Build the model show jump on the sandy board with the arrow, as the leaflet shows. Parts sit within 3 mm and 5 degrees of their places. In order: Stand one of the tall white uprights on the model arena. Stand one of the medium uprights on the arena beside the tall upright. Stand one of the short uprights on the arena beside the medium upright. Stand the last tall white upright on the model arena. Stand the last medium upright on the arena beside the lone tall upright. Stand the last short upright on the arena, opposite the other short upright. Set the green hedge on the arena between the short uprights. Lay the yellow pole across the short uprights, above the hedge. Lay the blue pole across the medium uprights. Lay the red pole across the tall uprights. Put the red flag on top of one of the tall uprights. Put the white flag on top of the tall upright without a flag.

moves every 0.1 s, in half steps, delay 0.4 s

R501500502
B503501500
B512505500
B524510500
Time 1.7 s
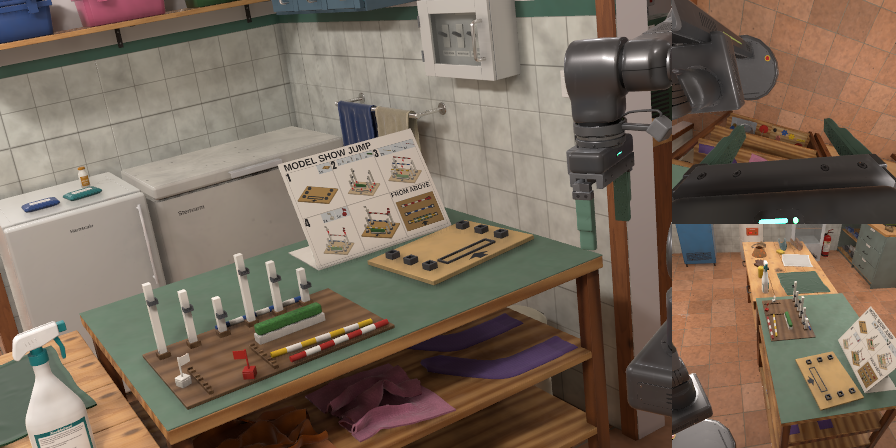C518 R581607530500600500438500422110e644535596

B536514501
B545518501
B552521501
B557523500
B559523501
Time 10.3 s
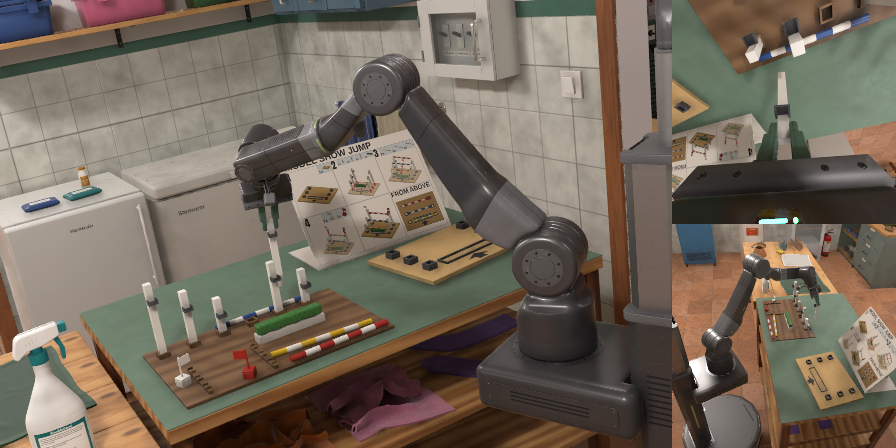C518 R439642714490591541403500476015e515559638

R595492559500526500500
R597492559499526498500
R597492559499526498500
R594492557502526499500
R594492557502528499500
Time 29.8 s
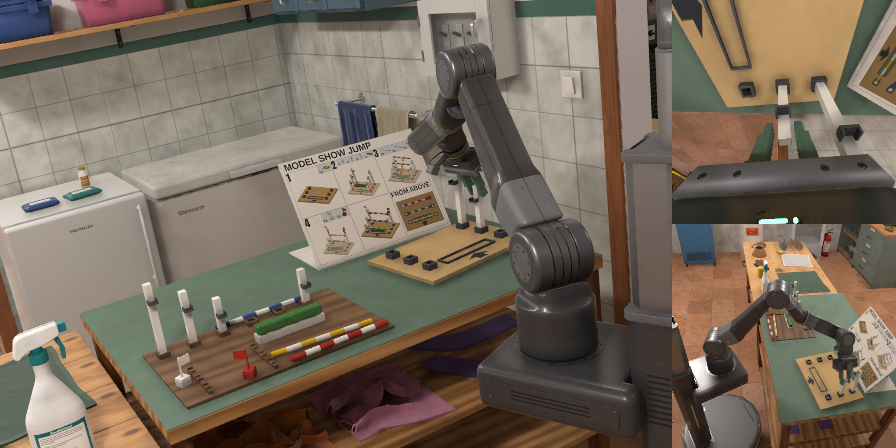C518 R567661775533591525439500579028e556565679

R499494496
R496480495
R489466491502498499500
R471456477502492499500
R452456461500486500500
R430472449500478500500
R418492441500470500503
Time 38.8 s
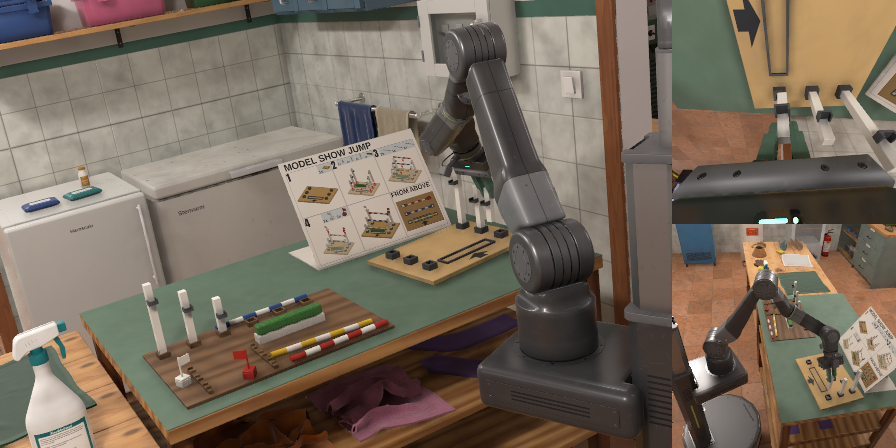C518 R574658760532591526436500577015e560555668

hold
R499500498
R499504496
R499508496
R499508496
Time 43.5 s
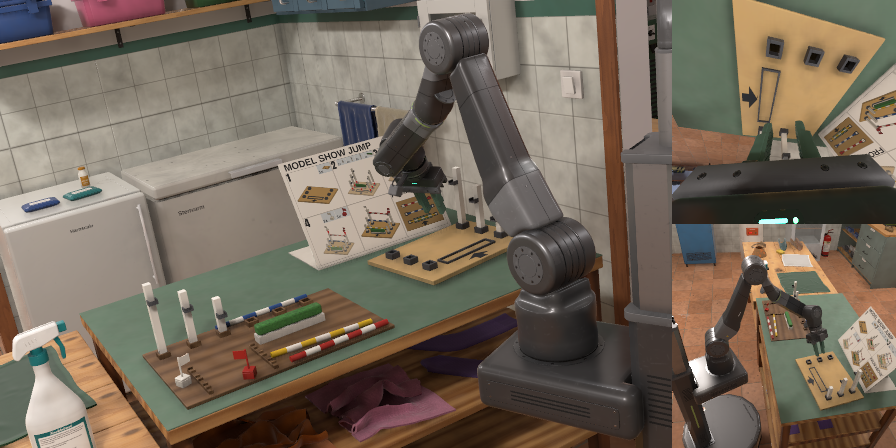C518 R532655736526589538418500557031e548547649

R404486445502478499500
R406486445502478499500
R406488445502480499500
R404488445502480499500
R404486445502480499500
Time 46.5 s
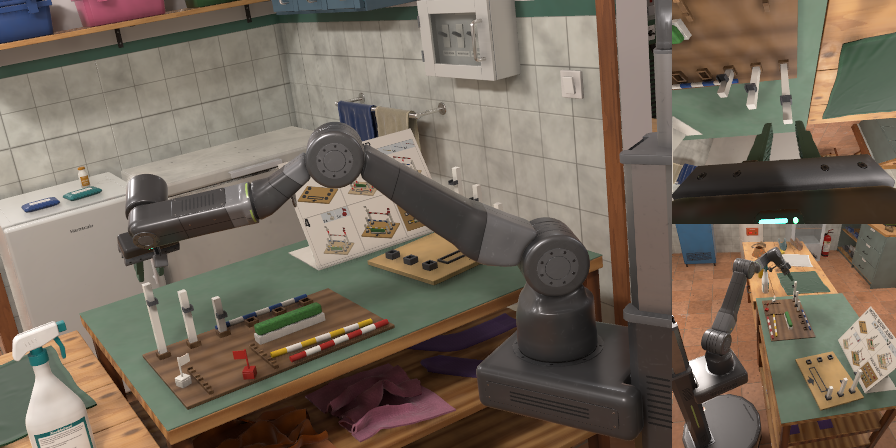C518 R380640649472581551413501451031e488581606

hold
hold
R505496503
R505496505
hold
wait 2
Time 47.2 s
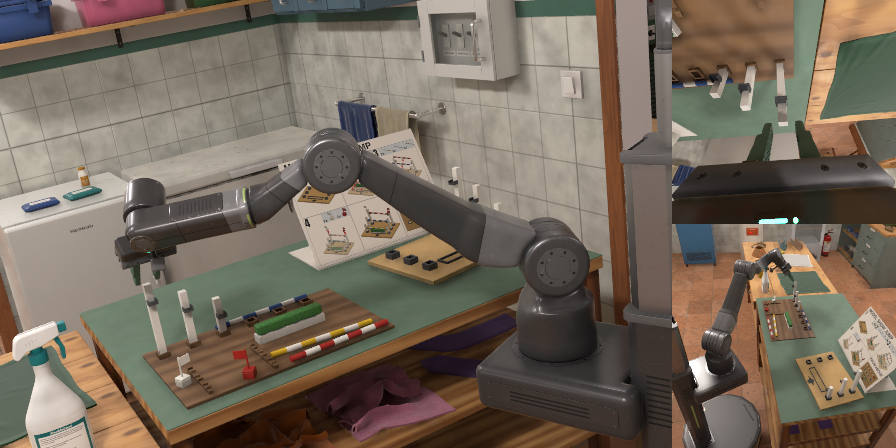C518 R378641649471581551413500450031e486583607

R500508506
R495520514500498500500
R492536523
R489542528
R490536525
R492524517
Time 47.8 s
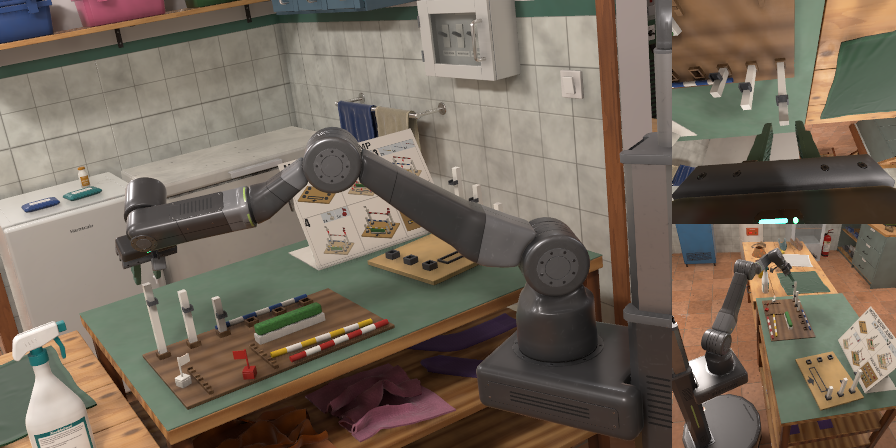C518 R378642650471581551413500450031e486583607

R498510509
hold
hold
R502498499500500500469
hold
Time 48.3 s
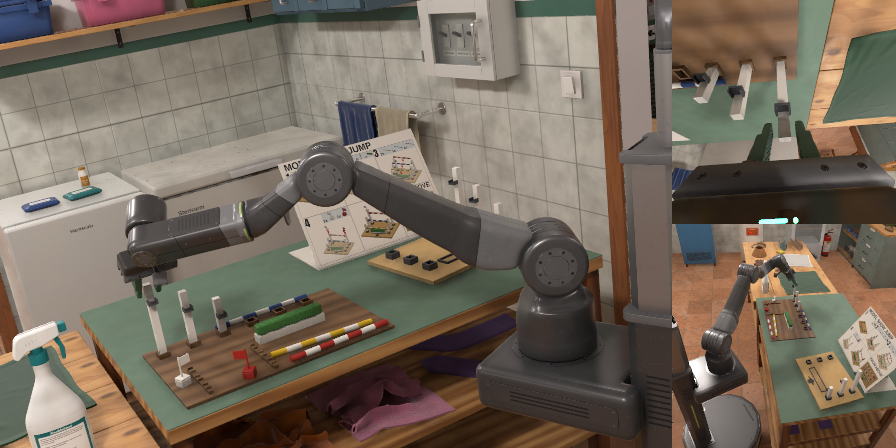C518 R375651656470581551414500450031e482590610

hold
hold
hold
hold
hold
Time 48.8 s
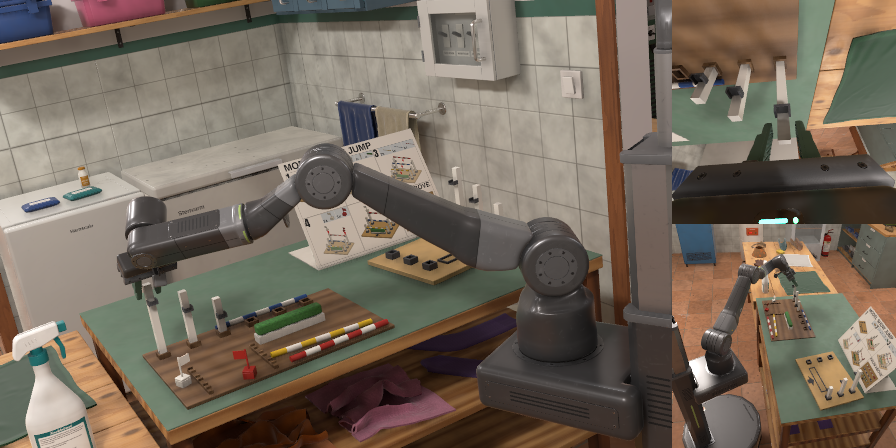C518 R375652656471581551414500450031e481591610

hold
R504478501
R506458507500498500500
R515450533500492500500
R526454564500484500500
R540460585500476500500
R550468592500470500500
R561476589500468500500
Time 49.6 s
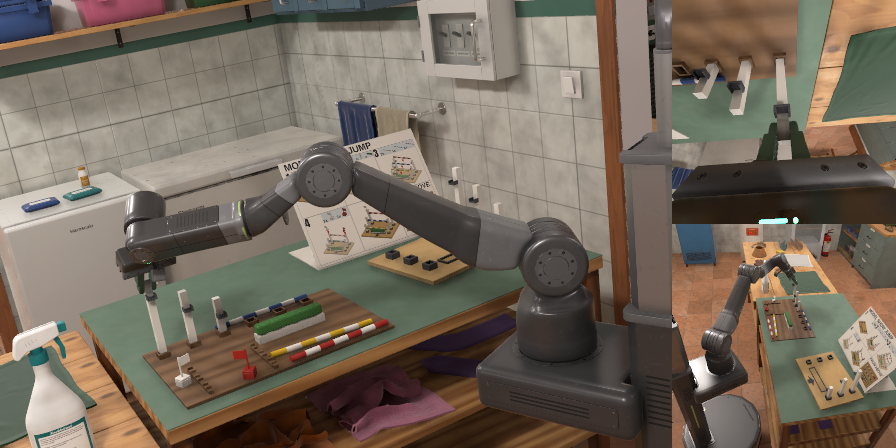C518 R375647657470581550414500449015e482589610

R568480583500468500500
R577484577500468500500
R582488573500468500500
R587492568500468500500
R591494562500466500500
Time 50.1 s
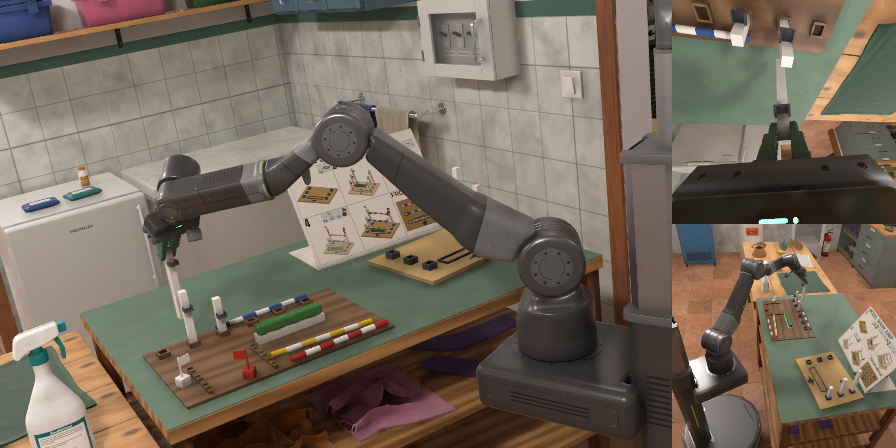C518 R385639678460581542428500431015e494574623

R595496559500466500500
R596496557499466498500
R598498554499466498500
R597498552500466500500
R597498552500466500500
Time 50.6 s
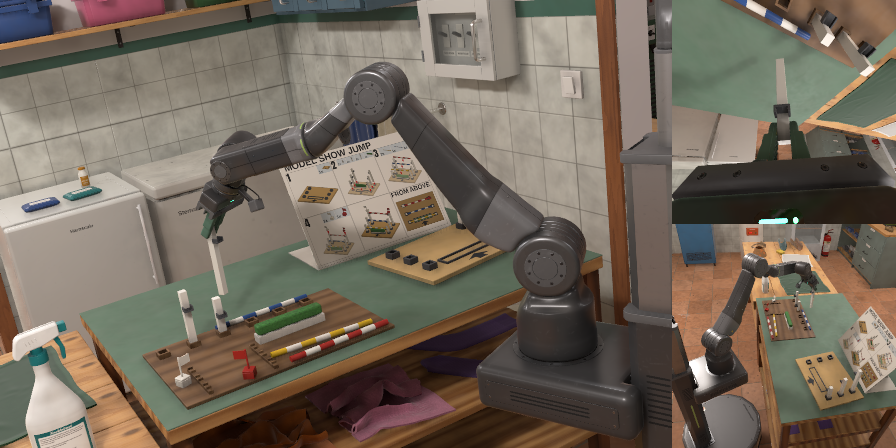C518 R407636698448581528452500412015e511560634

R597498552499466498500
R597498552499466498500
R597498552502466499500
R599498552502466499500
R599498552500466500500
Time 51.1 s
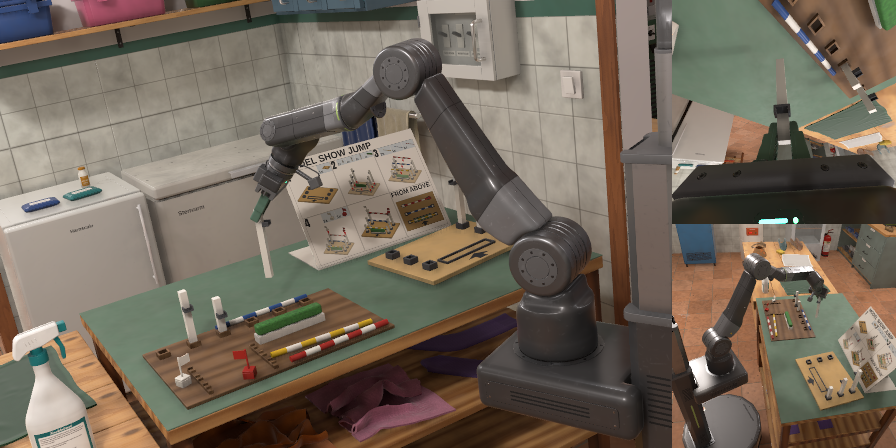C518 R432636713442581511481500402015e526554644

R599498552500466500500
R599500552500466500500
R599500552500466500500
R599500552500466500500
R599500550500466500500
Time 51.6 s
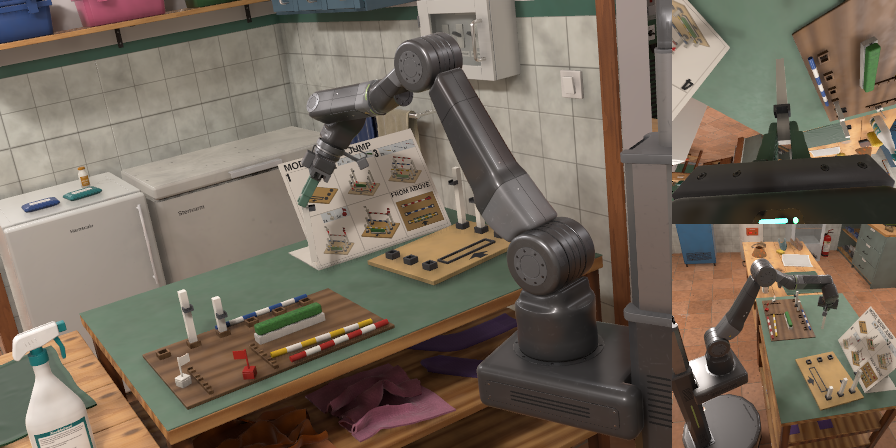C518 R458636728441581493513500401015e537555656

R600500547499466498500
R600502541499468498500
R593508531500472500500
R562524514500482500500
R525534501
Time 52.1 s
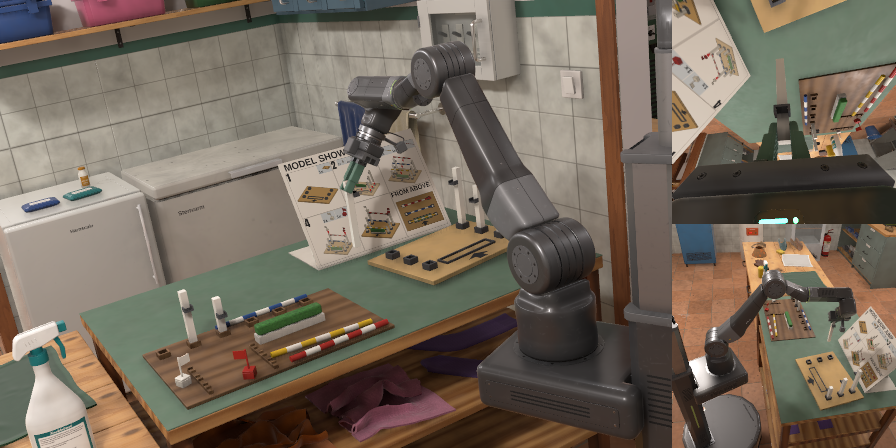C518 R485636743446580474543500410015e544562672

R505526496
R501506498502500499500
hold
hold
R499498496
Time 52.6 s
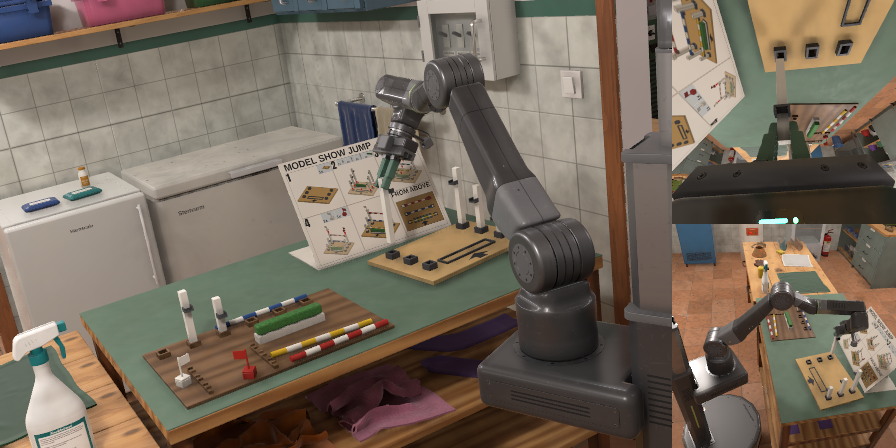C518 R504641750453580464561499421015e549570682

hold
R498498494
R496498493
hold
hold
hold
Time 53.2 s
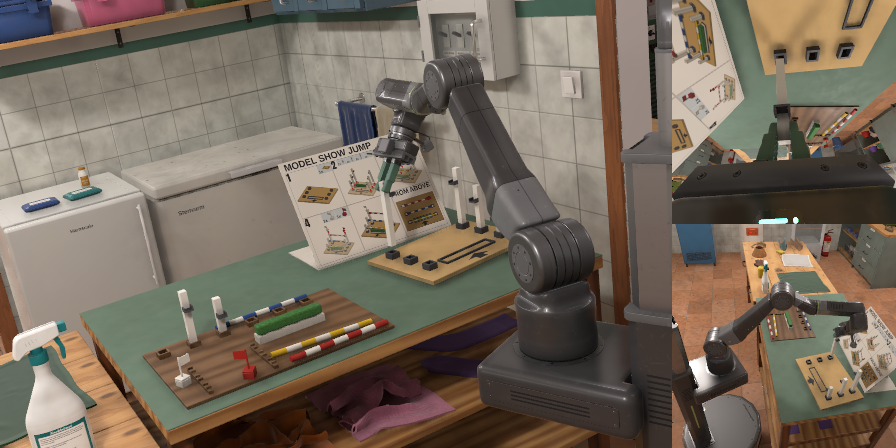C518 R504642750453581464561500421015e549570682

R501500498
R501506498
R503510497
R503510497
R503508497
R501508498
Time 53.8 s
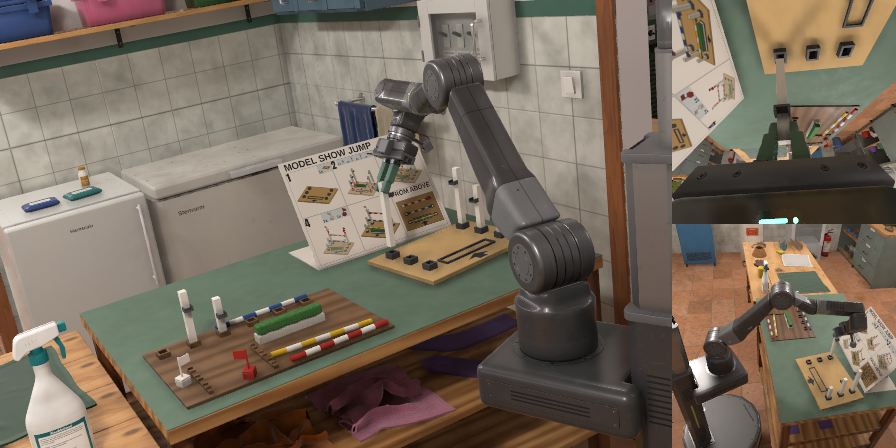C518 R504642750453581464561500421015e549569682

R499510496
R499510496
R501510498
R501510498
R501510498
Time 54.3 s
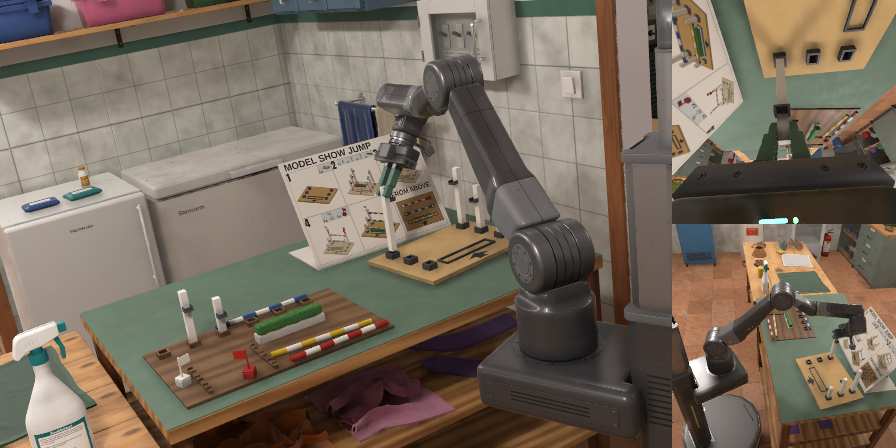C518 R504645750453581464561500421015e549570683

R501510498
R501510498
R501508498
hold
hold
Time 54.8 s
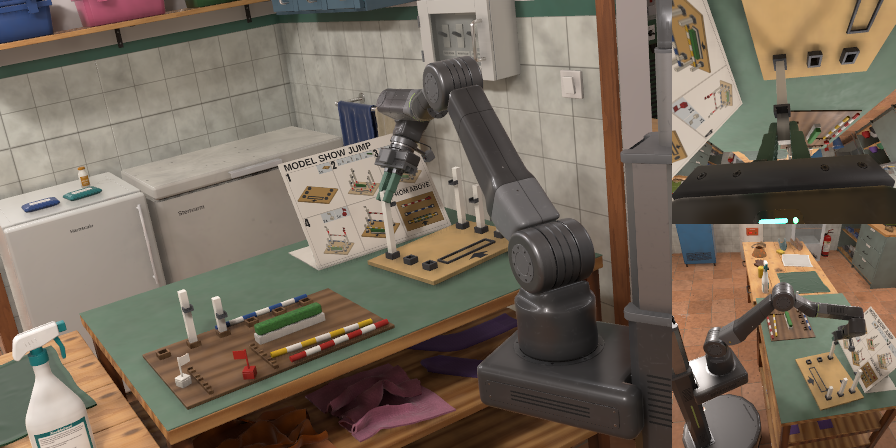C518 R504648750453580464561500421015e549571683

R499498498500500500500
hold
hold
hold
R501498496502500499513
hold
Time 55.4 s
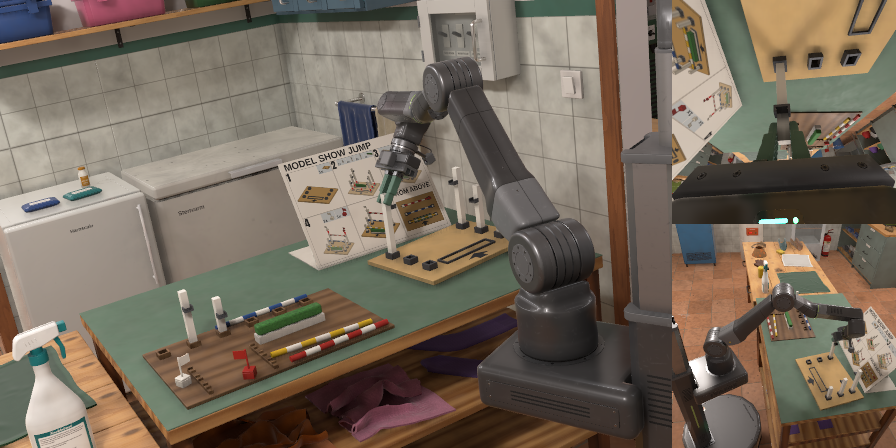C518 R504650750453580464561500421015e549571684

R501498498500500500500
hold
hold
hold
hold
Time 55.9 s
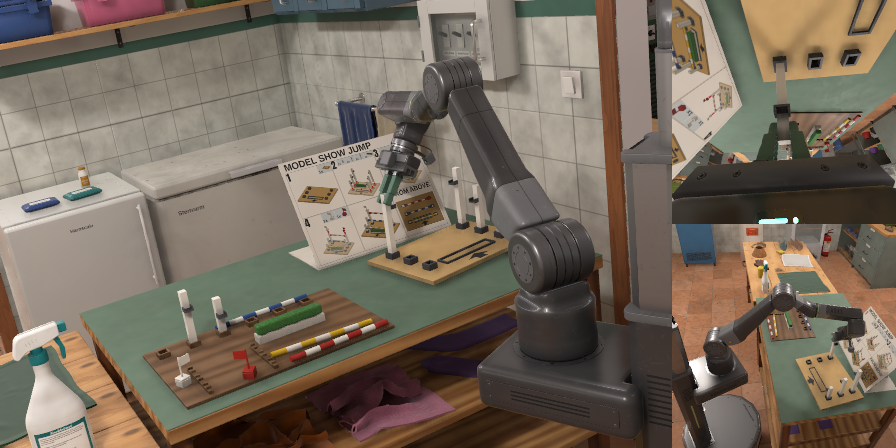C518 R504650750453580464561500421015e549571684

hold
hold
hold
hold
hold
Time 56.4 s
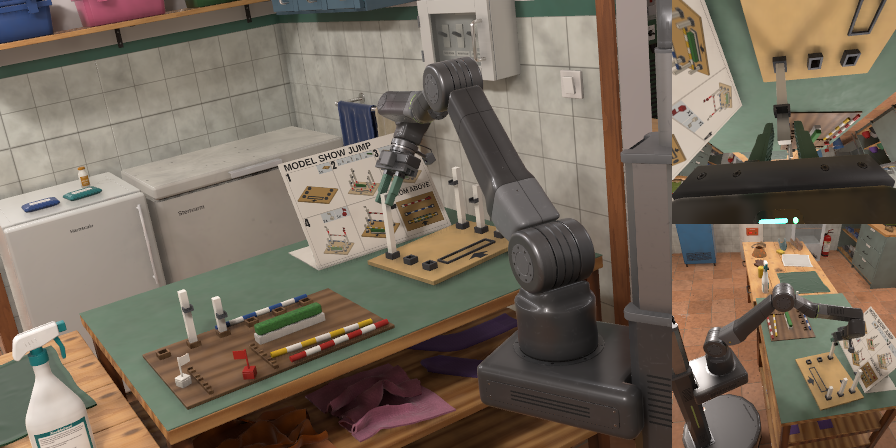C518 R504650750453580464561500421028e549571684

R507482502502500499500
R509466504501502498500
R494458491501510498500
R467460472501520498500
R441472450503528497500
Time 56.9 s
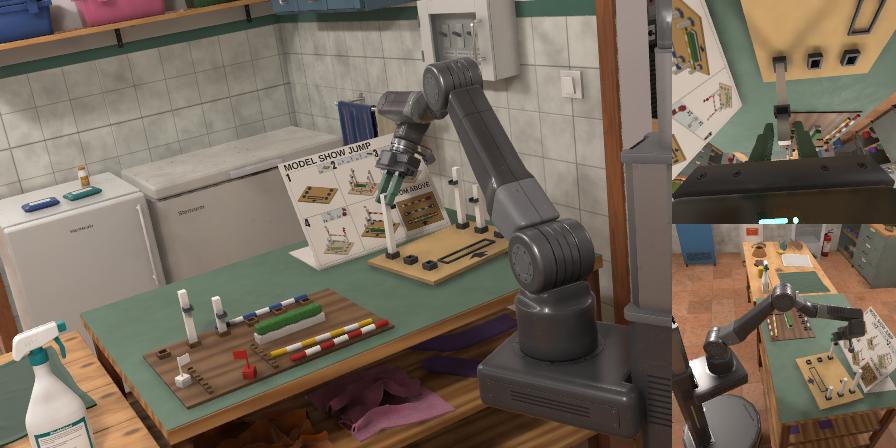C518 R504650750453580464561500421028e549571684

R423488436503532497503
R415498432501534498500
R415500432501536496500
R415498432501536496500
R415498432501536496500
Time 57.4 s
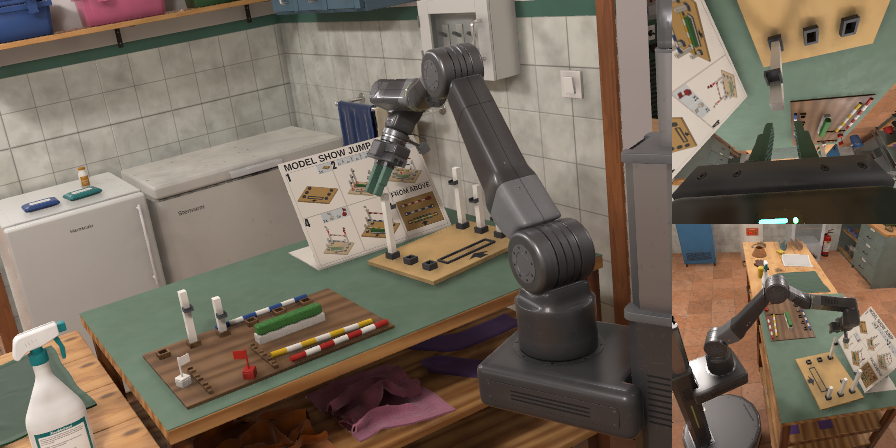C518 R496641743450582473547500412028e548563675

R418498433501534496500
R417498431501534498500
R417498431501536498500
R417498431501536496500
R418500433501536496500
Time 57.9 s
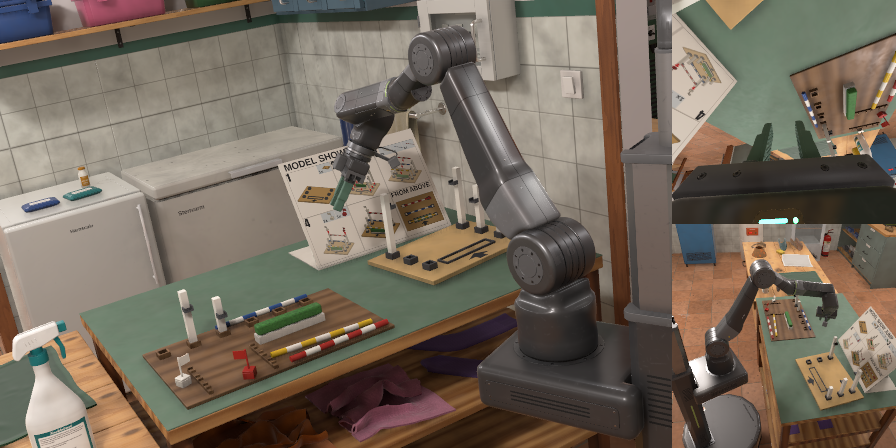C518 R473641725447584491515499401031e543552656

R420500433499536496500
R419498431499536496500
R419500431499536496500
R420502433498536499500
R420504433498536499500
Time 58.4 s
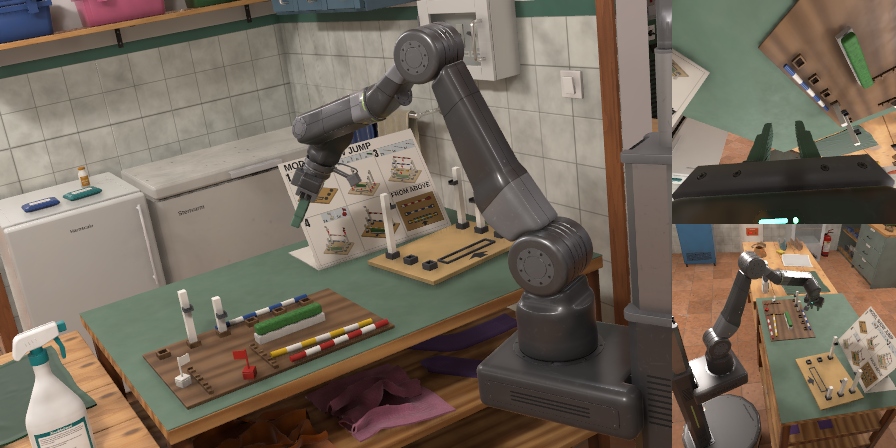C518 R451642707451586509482500402031e536548641

R422506432497536497500
R421506430497536497500
R422506432498536499500
R422508432498536499500
R422508432498536499500
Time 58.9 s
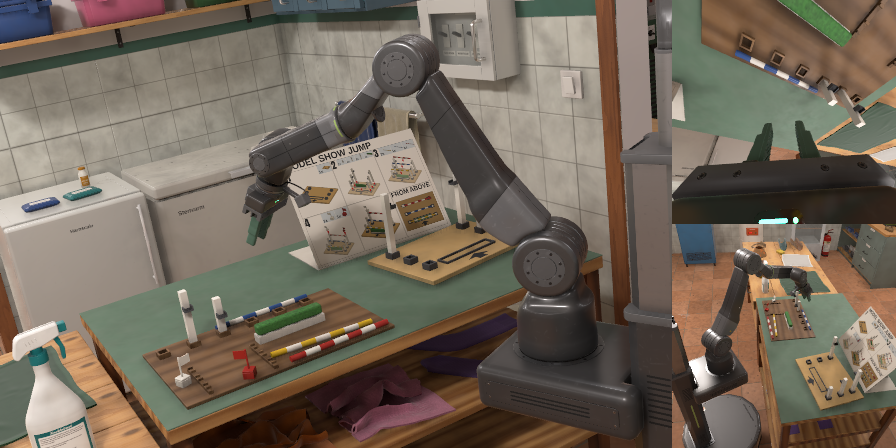C518 R429642689459588523451500413031e524551630

R422510432498534499500
R424516436498534499500
R429522445496532499500
R450528468498522499500
R473528491498510501500
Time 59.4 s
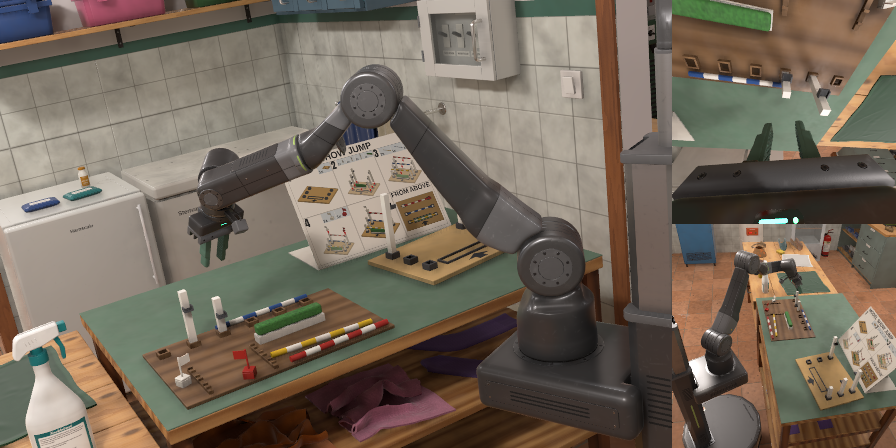C518 R407645670471590533425500433031e507561621

R490516501499504502500
hold
hold
hold
hold
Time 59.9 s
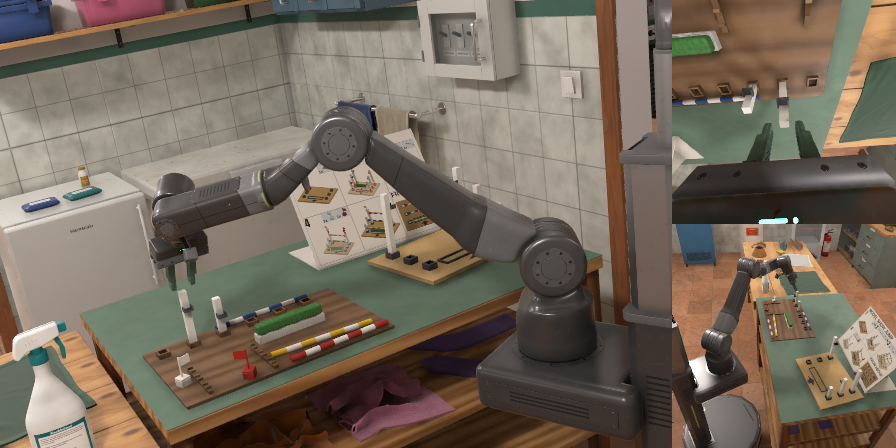C518 R392652660480591536413500450031e491576615

hold
R505498503
R505498505
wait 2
R501508504
R498518509
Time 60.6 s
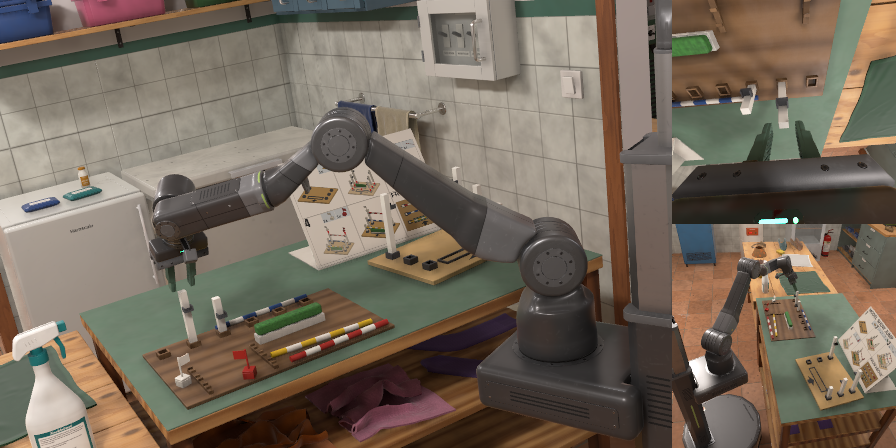C518 R392652660479591536413500450031e491577616

R493532514502500499500
R492538517
R493536514
R497522511
R502510506
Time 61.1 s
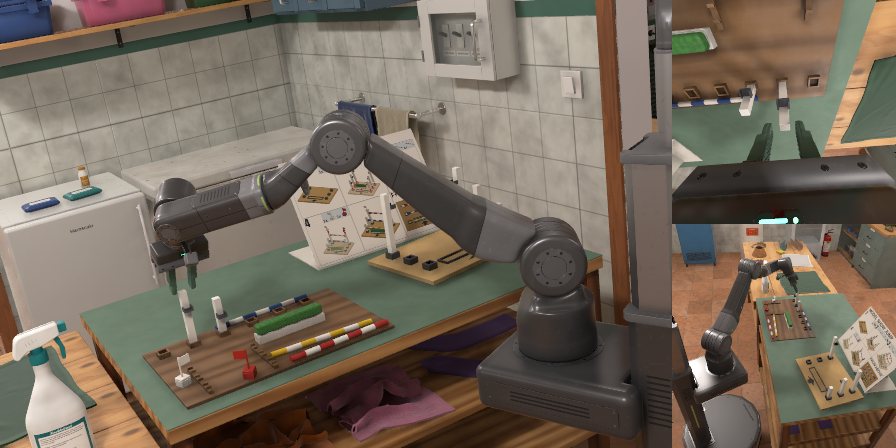C518 R392654662479591536413500450031e490578616

R503502503
hold
R502498501500500500469
hold
hold
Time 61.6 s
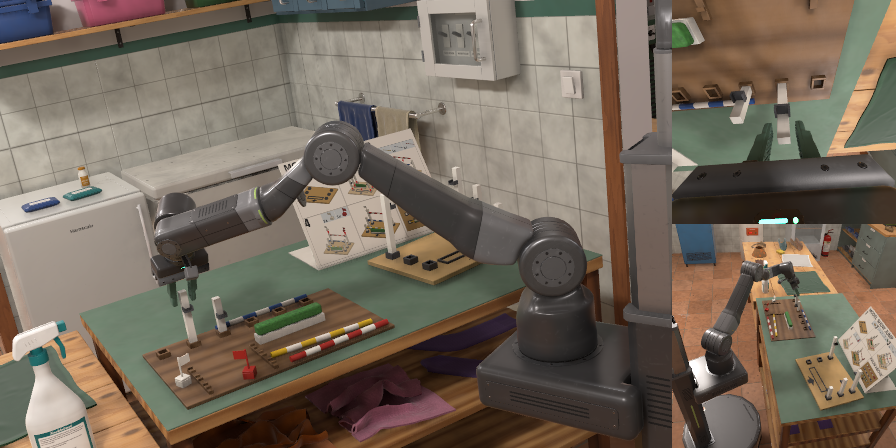C518 R390662665480591537413501450031e487583618

hold
hold
hold
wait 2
R504478499
R505460505501498502500
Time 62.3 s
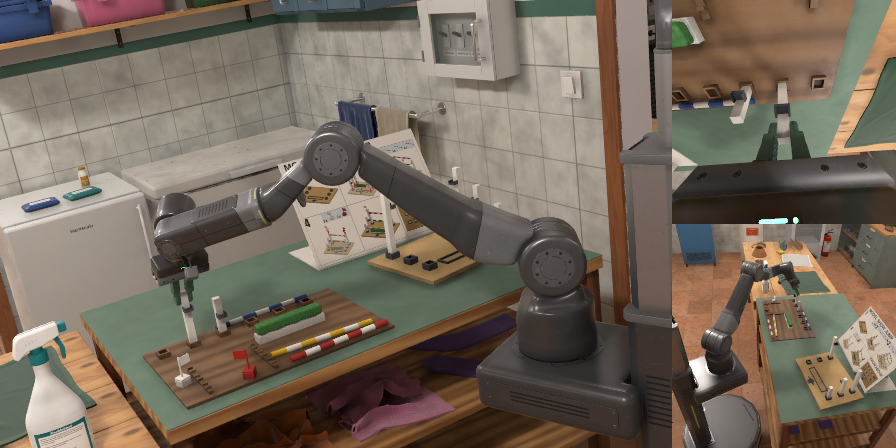C518 R390662665480591537413501450015e487583618

R514450529501490502500
R528452559500482500500
R544458577498474501500
R558468584500470500500
R570476581500468500500
R576482573500466500500
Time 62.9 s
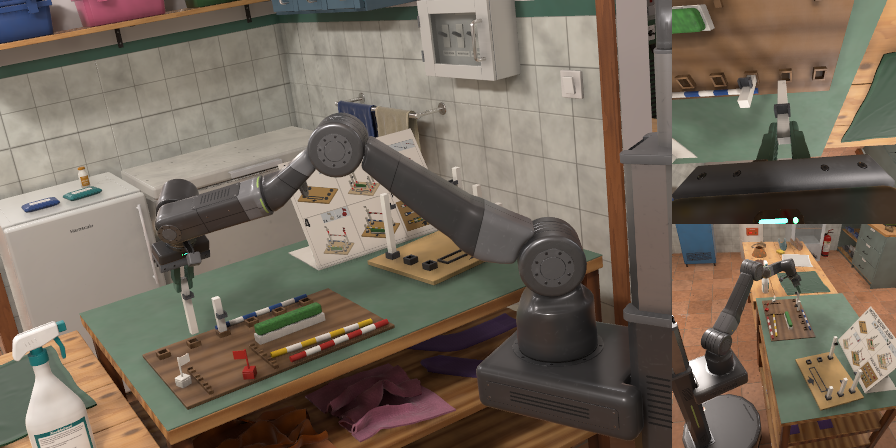C518 R392654669477591536416500446015e489579619

R584484566500464500500
R589488561500464500500
R594490555500464500500
R597494550499462498500
R599496546499462498500
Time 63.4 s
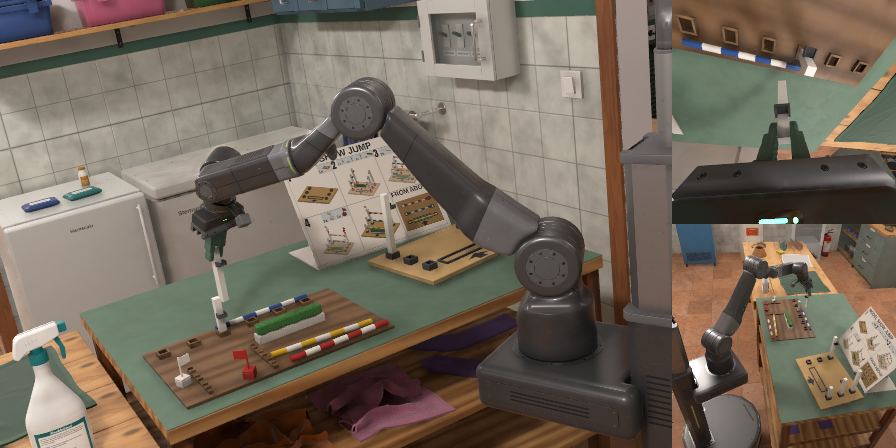C518 R408648690467591527435500424015e503567631

R601498543500464500500
R600498541500464500500
R602498541501462498500
R602498541501462498500
R602498541500462500500
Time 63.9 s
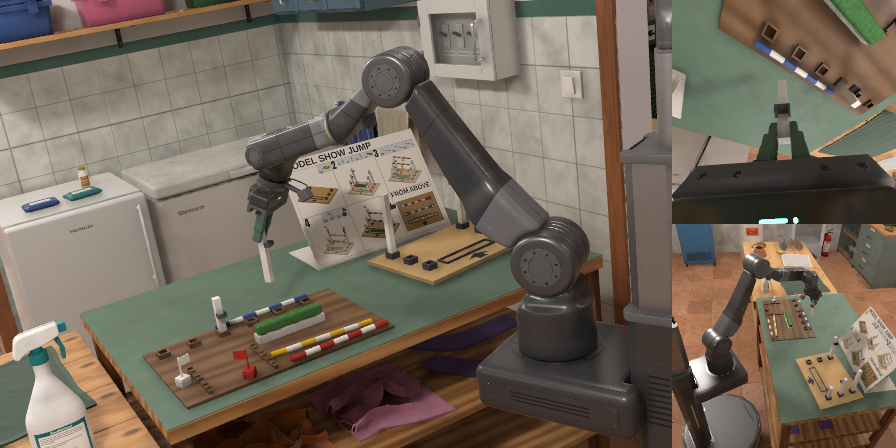C518 R433646705460591514465499406015e519556639

R602500539500462500500
R602498539500464500500
R602498541499464498500
R602498541499462498500
R602500539500462500500
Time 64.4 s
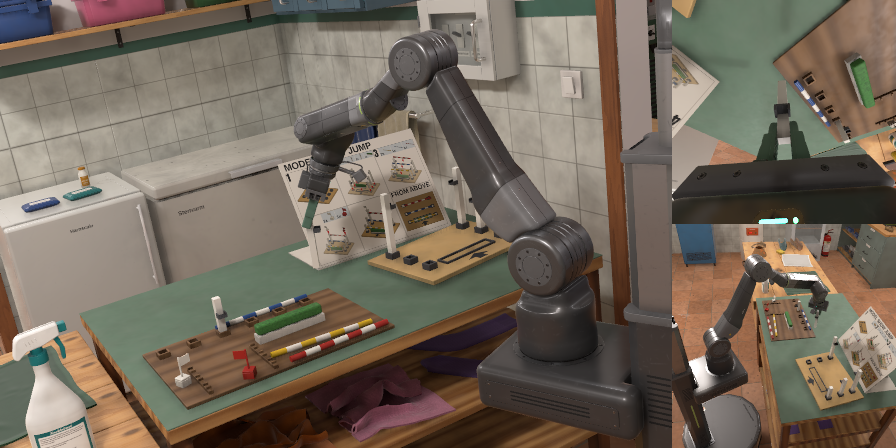C518 R460646716457590500499500400015e533552647

R604498538500464500500
R606498538500464500500
R603500536500464500500
R600504527500464500500
R592512519501468498500
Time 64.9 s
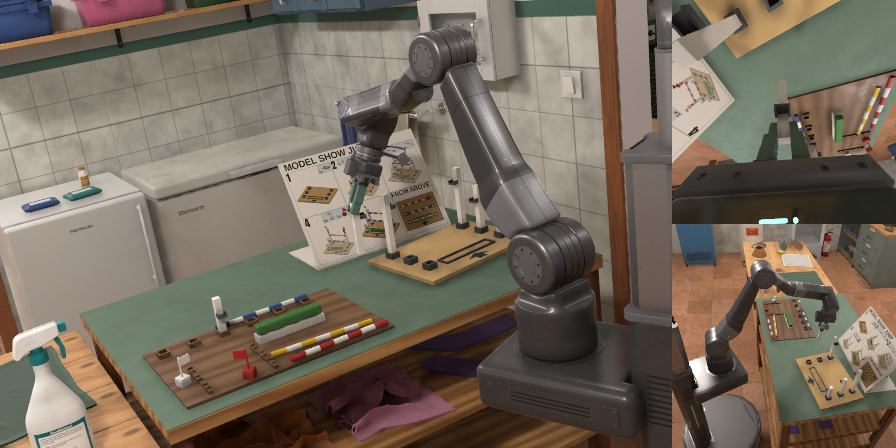C518 R488646728460590486533500406015e543552657

R560524507501482498500
R525532500500492500500
R505524496500498500500
hold
hold
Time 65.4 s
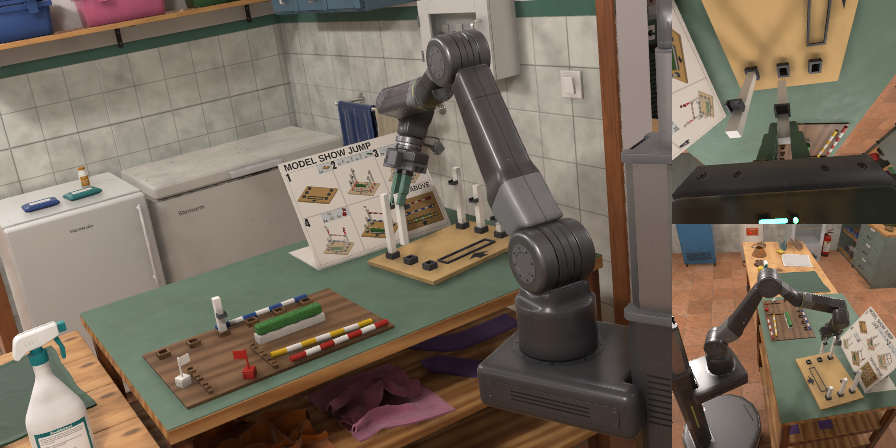C518 R514648736466591474560500420015e551556667

hold
hold
hold
R499498496
R498498494
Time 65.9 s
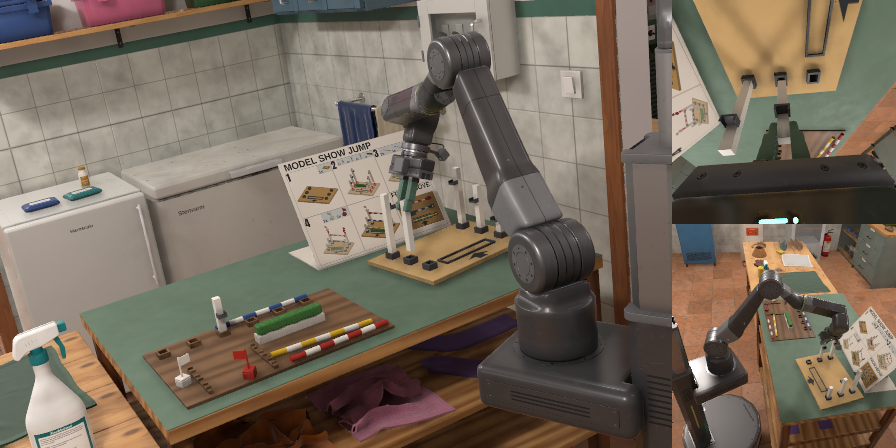C518 R515652736467590473561499421015e552558669

R498498494
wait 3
R499502496
R497508497502500499500
R497510497
R497508497
R497508497502502501500
